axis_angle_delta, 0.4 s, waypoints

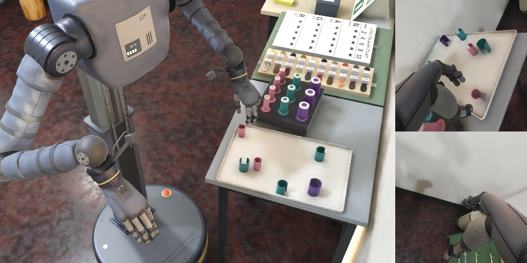R 405 -305 283, 0 0 -100, 100 0 0, 96, tips 15 -12 123, 21 106 124, 4 106 125, -13 107 122, -28 104 102. L 267 316 101, 0 0 -100, -96 27 0, 47, tips 15 -15 124, 23 -78 125, 6 -78 125, -10 -40 66, -21 -39 59. Base. Camera 946 -647 1234, -48 50 -72, 74 67 -3

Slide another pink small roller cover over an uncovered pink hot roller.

right position: 0.0 0.0 0.0
left position: 0.2 -0.8 -0.9; rotation: 0.00 0.00 -1.00 4.0; gripper: 4.8; thumb: 0.0 0.1 0.0; index: 0.0 0.0 0.0; middle: 0.0 0.0 0.0; ring: 0.0 0.0 0.0; little: 0.0 0.0 0.0
base: 0.0 0.0 0.0
